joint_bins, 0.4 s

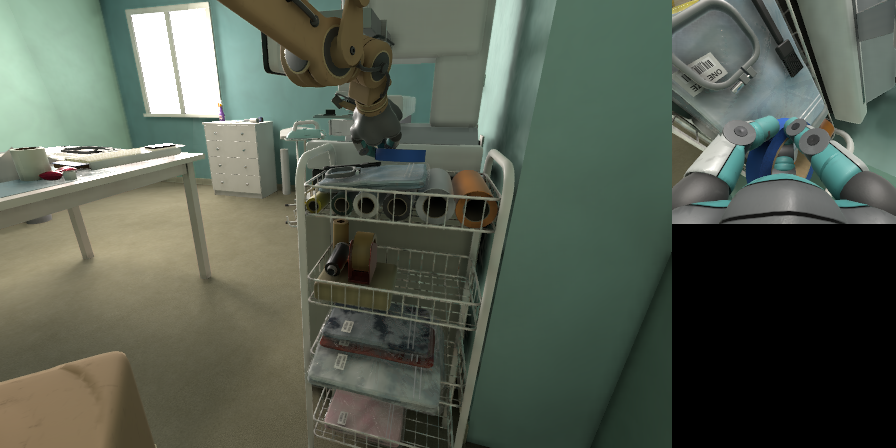R joints 68 35 112 19 50 26, 360 -686 1023, 46 -51 -73, -31 -86 40, 10, tips 0 -17 119, 10 6 120, -16 9 123. Torso joints 13. Camera -250 -277 1121, 84 -41 -36, -44 -90 0

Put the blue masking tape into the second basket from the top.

128 127 127 128 128 128 0 128 128 127 128 128 128 127 126 127 128
